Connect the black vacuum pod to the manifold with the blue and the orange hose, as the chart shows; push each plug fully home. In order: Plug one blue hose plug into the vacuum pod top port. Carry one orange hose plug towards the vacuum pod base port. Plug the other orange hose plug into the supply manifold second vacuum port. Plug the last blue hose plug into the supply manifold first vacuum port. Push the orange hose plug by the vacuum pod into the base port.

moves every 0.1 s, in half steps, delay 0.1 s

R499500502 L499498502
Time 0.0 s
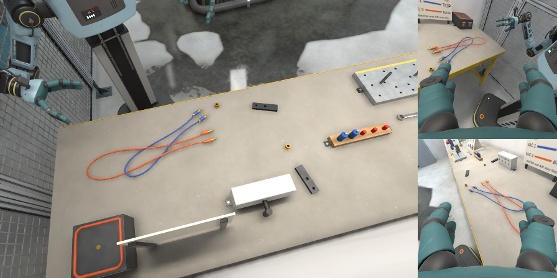C564 R378649365590543490481518403112t519434631i519566631m481566631r481434631e298673422 L482636464439535429421466551112t519566631i519434631m481434631r481566631e470654553

B501502499
B505508496
R499498502 L499500502 B510516491
B516524486
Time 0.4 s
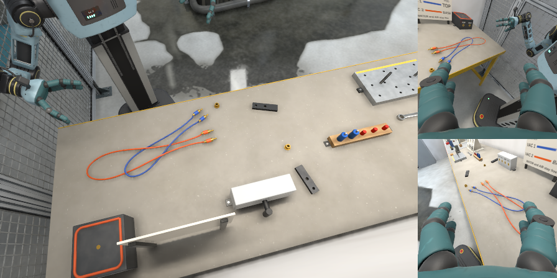C564 R379649365590543490480518404112t519434631i519566631m481566631r481434631e299673422 L484636464439535429421467552112t519566631i519434631m481434631r481566631e472654553

B521532481
B525539477
B529545474
B533550471
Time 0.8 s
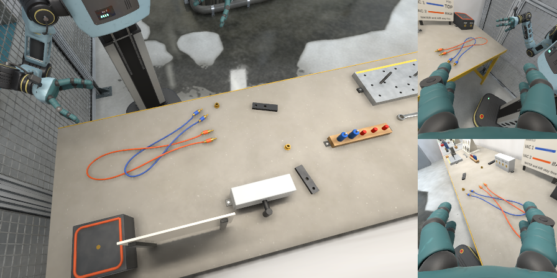C564 R389649365589543485475518405112t519434631i519566631m481566631r481434631e310672426 L499636458435535433424466556112t519566631i519434631m481434631r481566631e490654548

B536554469
B538557467
B540559465
B541561464
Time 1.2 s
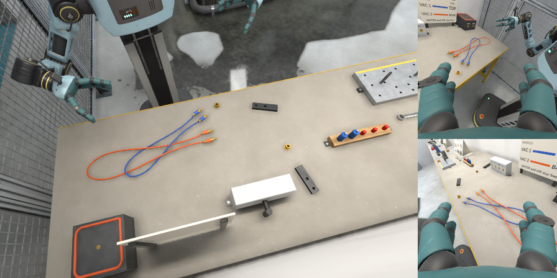C564 R404649364587543477466518408112t519434631i519566631m481566631r481434631e331673432 L523636446429535439430466563112t519566631i519434631m481434631r481566631e520654538

B541561465
B540559466
B538556467
B535553468
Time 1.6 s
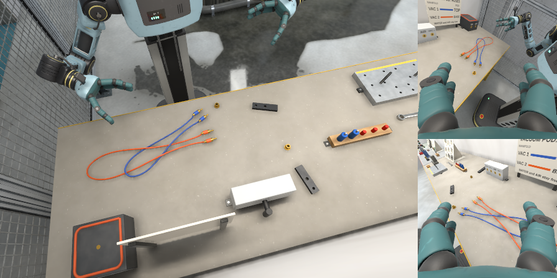C564 R422649361584543468457518411112t519434631i519566631m481566631r481434631e355673437 L548637431423535446437466570112t519566631i519434631m481434631r481566631e555654522

B532549471
B529544475
B525538479
B520531482
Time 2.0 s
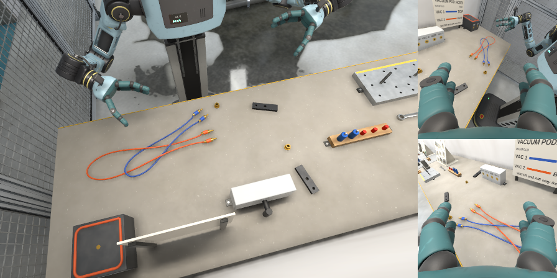C564 R435649358581543461450518415112t519434631i519566631m481566631r481434631e376673439 L566637418419535453442466574112t519566631i519434631m481434631r481566631e581654507

B515523486
B509515491
B504506496
hold
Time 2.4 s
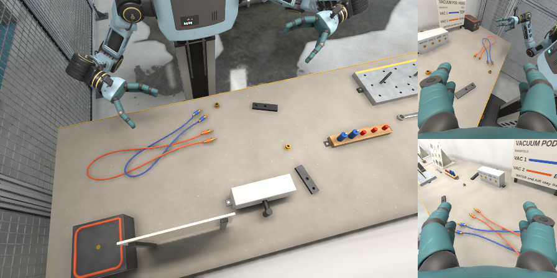C564 R441649356580543458447518417112t519434631i519566631m481566631r481434631e386673439 L574637411417535456445466576112t519566631i519434631m481434631r481566631e594654499

hold
hold
hold
hold
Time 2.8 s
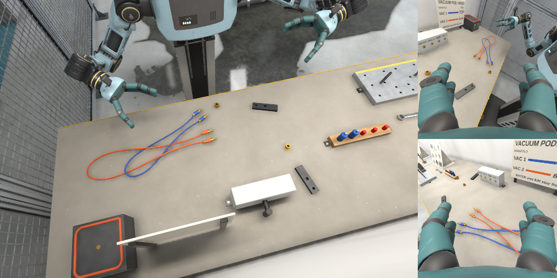C564 R440649356580543458447518417112t519434631i519566631m481566631r481434631e386673439 L573636411417535456445466576112t519566631i519434631m481434631r481566631e594654498

hold
hold
hold
R514508499498490504500t500511500i500490500m500490500r500510500
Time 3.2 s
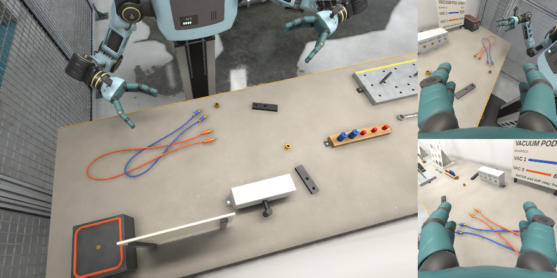C564 R440649356580543458447518417112t519434631i519566631m481566631r481434631e386672439 L573636411417535456445466576112t519566631i519434631m481434631r481566631e594654498

R533518493497476505500t500512500i500488500m500488500r500512500
R558530485493460510500t500511500i500489500m500489500r500511500
R576542481491448513500t500510499i500490499m500490499r500510499
R591550483488438514500t500511500i500489500m500489500r500511500
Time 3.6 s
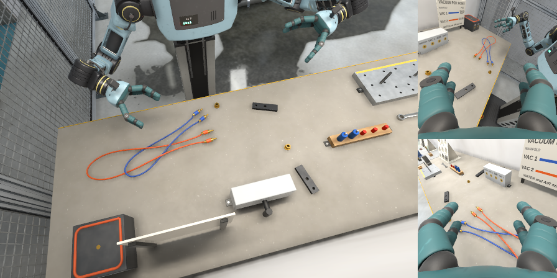C564 R445652355583545468458515411092t519446631i519555632m481555632r481445632e385671435 L573636411417535456445466576112t519566631i519434631m481434631r481566631e594654498

R600556487489430517500t500511500i500489500m500489500r500511500e520480399
R601560502488428518500t500512500i500488500m500488500r500512500e534484402
R600562517486426518500t500512500i500489500m500489500r500511500
R592562540486426518500t500511500i500489500m500489500r500511500
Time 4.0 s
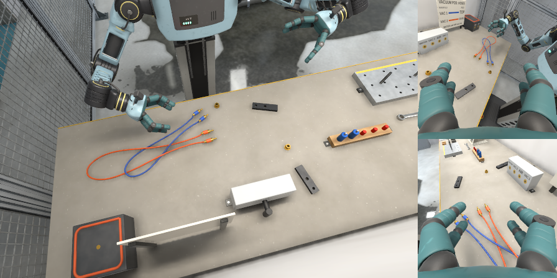C564 R461661354586551496491507401066t519460631i519542631m481542631r481458631e387669421 L573636411417535456445466576112t519566631i519434631m481434631r481566631e594654498

R584562559486426518500t500512500i500489500m500489500r500511500
R574564574486426518500t500512500i500488500m500488500r500512500
R567568579488426518500t500511500i500488500m500488500r500512500
R557574576488426518500t500506500i500489500m500489500r500511500
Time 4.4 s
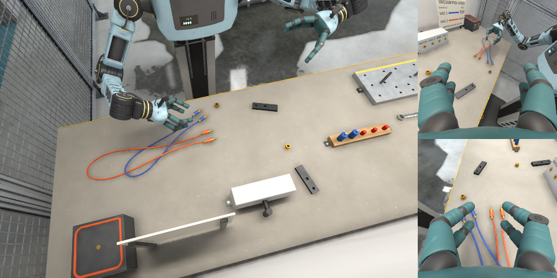C564 R473671363577559524529501404040t519474631i519530632m481530632r481470632e394668411 L573636411417535456445466576112t519566631i519434631m481434631r481566631e594654498

R550580568488428518500t500504500i500494500m500494500r500506500
R542580554489436517500t500503499i500496499m500496499r500504499e537492461
R534578543491448513500t500509497i500489496m500489496r500511496
R524572531494464508500t500501500i500498500m500498500r500502500
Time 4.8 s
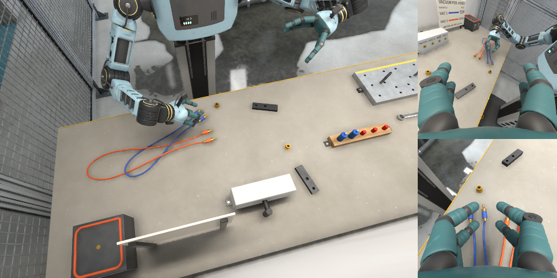C564 R481683373558568545562500421026t519480631i519522631m481522631r481478631e401668405 L573637411417535456445466576112t519566631i519434631m481434631r481566631e594654498

R516562522
R509544514t500496502
hold
Rt500499500i500501500m500501500r500499500
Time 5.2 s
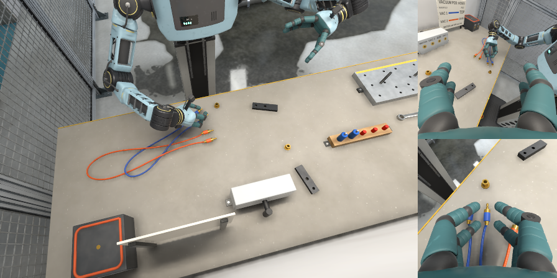C564 R484693377551570551571500429023t519481631i519519631m481519631r481481631e404668404 L573637411417535456445466576112t519566631i519434631m481434631r481566631e594654498

hold
R499500502
hold
hold
hold
R496498503
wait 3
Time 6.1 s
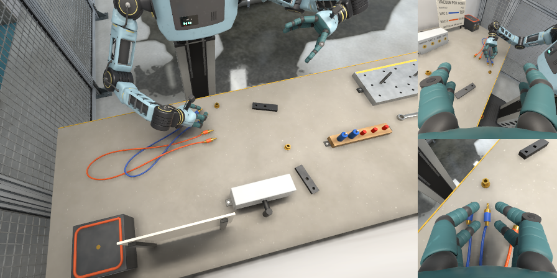C564 R484693377551570550571500429024t519480631i519520631m481520631r481480631e404668404 L573637411417535456445466576112t519566631i519434631m481434631r481566631e594654498

R499512506500504500500t500501500i500499500m500499500r500501500
R502524508500508500500t500506498i500490497m500490497r500510497
R502534510499508502500t500503500i500497500m500497500r500503500
R501536507499508502500t500508498i500487496m500487496r500513496
R500534504t500499501i500502501m500502501r500498501
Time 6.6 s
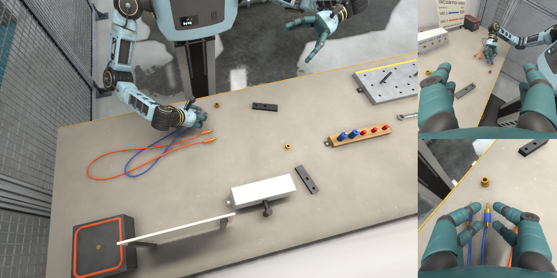C564 R484696378552570549569500427015t519484630i519515630m481515630r481485630e403669405 L573637411417535456445466576112t519566631i519434631m481434631r481566631e594654498

R499528502
Rt500497501
hold
hold
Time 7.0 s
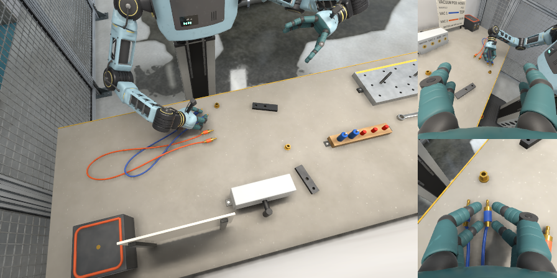C564 R484701378553570548567500426016t519484631i519516630m481516630r481484630e403670407 L573637411417535456445466576112t519566631i519434631m481434631r481566631e594654498

hold
Rt500505500i500496500m500497500r500503500
hold
Ri500496500
Rt500505500i500496500m500496500r500504500
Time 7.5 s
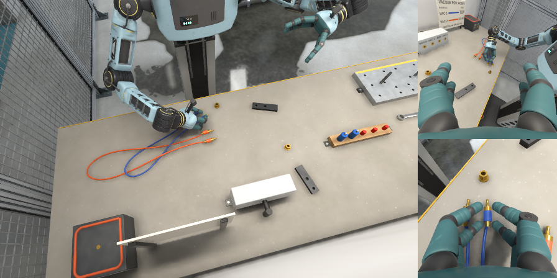C564 R484701378553570548567500426012t519487631i519514631m481515631r481485631e403670407 L573637411417535456445466576112t519566631i519434631m481434631r481566631e594654498

Rt500505500i500496500
Ri500496500m500496500r500499500
Rt500505500i500496500m500496500
Ri500496500m500496500
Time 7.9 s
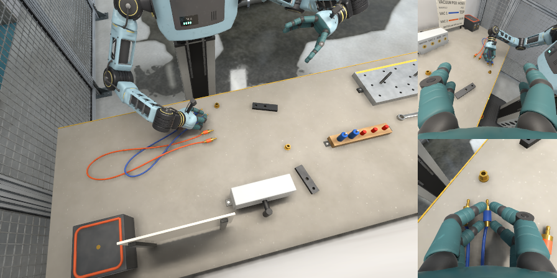C564 R484701378553570548567500426002t519492631i519510631m481512631r481487631e403670407 L573637411417535456445466576112t519566631i519434631m481434631r481566631e594654498

R496504503i500496500m500496500
Ri500495500m500496500
Ri500496500m500495500
hold
Rt500507497i500491495m500492496r500508497
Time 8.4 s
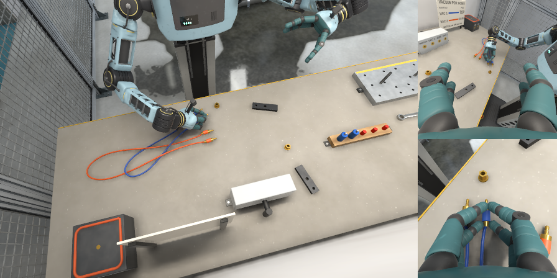C564 R484701378553571547567499426000t519494632i519507632m481510631r481485631e403670407 L573637411417535456445466576112t519566631i519434631m481434631r481566631e594654498

Rt500515492i500479488m500480489r500520491
Rt500522487i500469478m500470480r500531483
Rt500524485i500466475m500468478r500532480
hold
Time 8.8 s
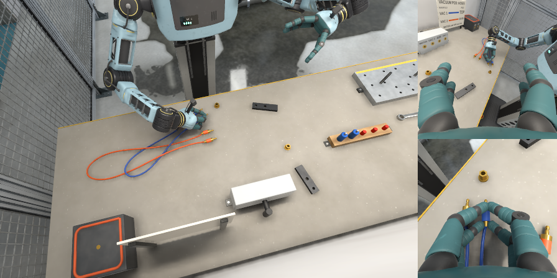C564 R484701378553571547567499426000t519496631i519506631m481507630r481488630e403670407 L573637411417535456445466576112t519566631i519434631m481434631r481566631e594654498

Rt500522486
R496496503r500531481
R496482503
R496460498t500522486
R495436488501504498500
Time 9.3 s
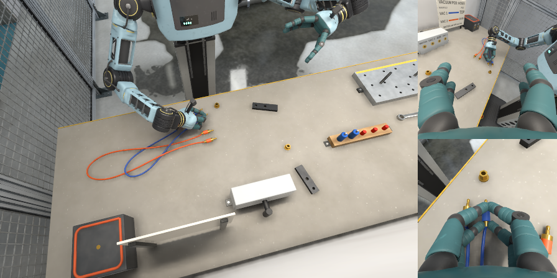C564 R484700378553571548567500426000t519496630i519506631m481507630r481488630e403670407 L573637411417535456445466576112t519566631i519434631m481434631r481566631e594654498

R493424471501512498500
R486426450501524498500
R480438428500532500500
R476454410500540500500e498484483
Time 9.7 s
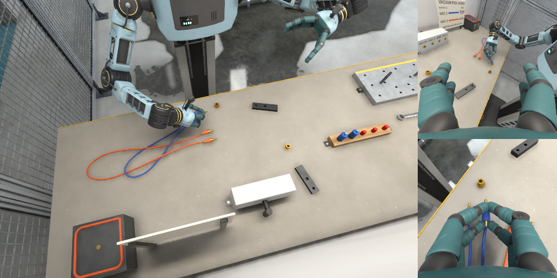C564 R484691374555570545563500423000t519496630i519506631m481507630r481488630e402667404 L573636411417535456445466576112t519566631i519434631m481434631r481566631e594654498

R473468402500542500500
R473478397500544500500
R473482397500544500500
R474482396498544499500
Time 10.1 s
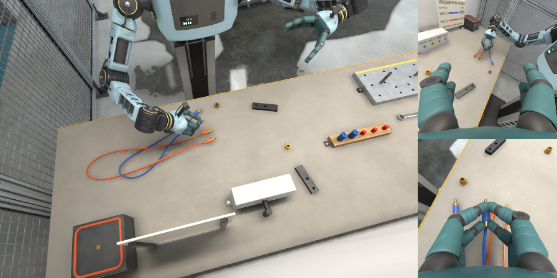C564 R480685360563570533546501411000t519496630i519506631m481507630r481488630e401665401 L573636411417535456445466576112t519566631i519434631m481434631r481566631e594654498

R472482395498546499500
R472482395497546501500
R474482396497546501500
R474482396497546501500
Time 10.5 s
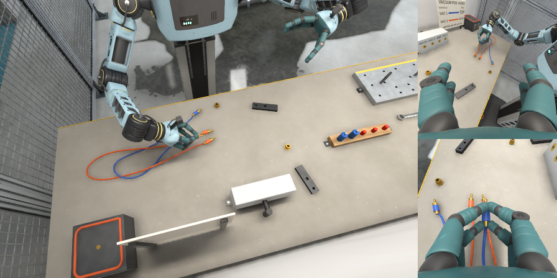C564 R477682343569570518524501403000t519496630i519506631m481507630r481488630e402662398 L573636411417535456445466576112t519566631i519434631m481434631r481566631e594654498

R474482400498544499500
R476484405498540499500e519482476
R478486418500536500500e520484479
R483488430499530502500
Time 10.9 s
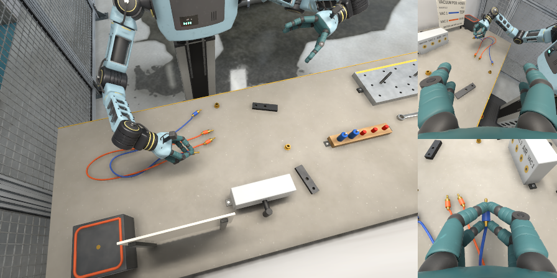C564 R474679327572570502502501400000t519496630i519506631m481507630r481488630e404659394 L573636411417535456445466576112t519566631i519434631m481434631r481566631e594654498

R486490450499524502500
hold
hold
R497498496
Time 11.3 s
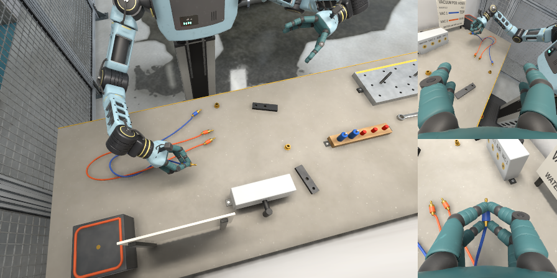C564 R472678318571570492488501401000t519496630i519506631m481507630r481488630e406656392 L573637411417535456445466576112t519566631i519434631m481434631r481566631e594654498

hold
hold
hold
hold
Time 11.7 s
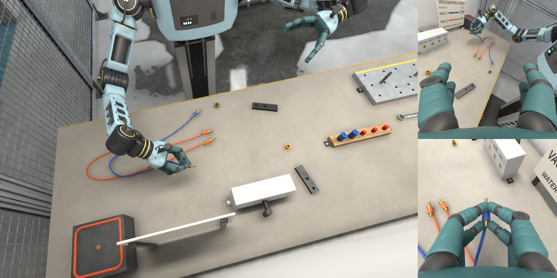C564 R471678317570570491487500401000t519496630i519506631m481507630r481488630e406656392 L573637411417535456445466576112t519566631i519434631m481434631r481566631e594654498

hold
hold
hold
R485500499498506499500
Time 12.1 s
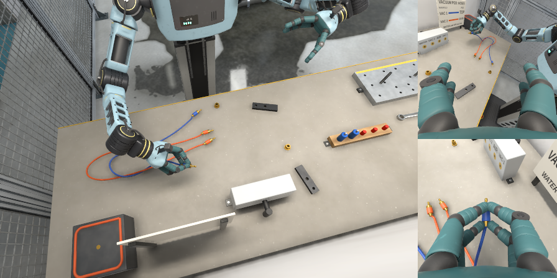C564 R472678317570570491487500401000t519496630i519506631m481507630r481488630e406656392 L573636411417535456445466576112t519566631i519434631m481434631r481566631e594654498

R471500496498514499500
R453500491498524499500m500469478
R438500489498532499500
R428498486499538497500
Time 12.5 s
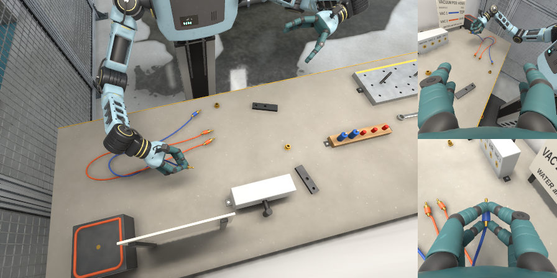C564 R469678316570570487481500402000t519496630i519506631m481507630r481488630e404657393 L573637411417535456445466576112t519566631i519434631m481434631r481566631e594654498

R422498485499540497500
R420500484499542497500
R421500483496542498500e460510537
R420500484496542498500e464510538
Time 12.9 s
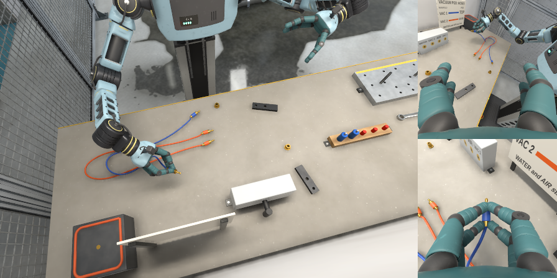C564 R457678313567569472462500408000t519496630i519506631m481507630r481488630e396658399 L573636411417535456445466576112t519566631i519434631m481434631r481566631e594654498

R420500484496542498500
R419500486498542499500
R419502486498544499500
R418502488498544499500
